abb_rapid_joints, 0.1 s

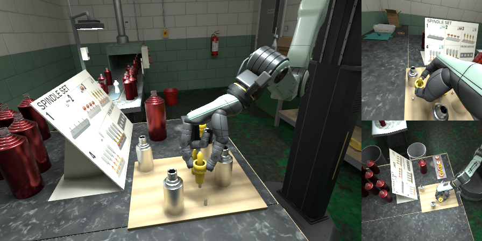R joints -35 28 87 -27 -78 77, 705 349 116, 28 39 -88, 82 -58 0, 11, tips 20 35 148, 22 78 150, 8 53 82, -13 48 73. Torso joints 736. Base. Camera 849 704 391, -25 -88 -41, -96 29 -4
MoveAbsJ [-35.0,28.2,86.5,-26.8,-77.6,77.0], vmax, fine, tool0;
g_MoveTo 11.3;
Set_thumb [19.6,34.9,148.5];
Set_index [22.5,77.7,150.3];
Set_middle [8.5,52.8,81.7];
Set_ring [-13.3,48.5,72.8];
Set_torso [735.6];
Set_base [0.0,0.0,0.0];

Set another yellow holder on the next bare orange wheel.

MoveAbsJ [-30.9,25.3,94.0,-24.1,-78.6,73.2], vmax, fine, tool0;
g_MoveTo 0.0;
Set_thumb [21.7,57.7,140.9];
Set_index [25.1,53.8,142.2];
Set_middle [8.5,52.8,78.4];
Set_ring [-13.3,49.6,70.2];
Set_base [-0.2,0.0,0.0];
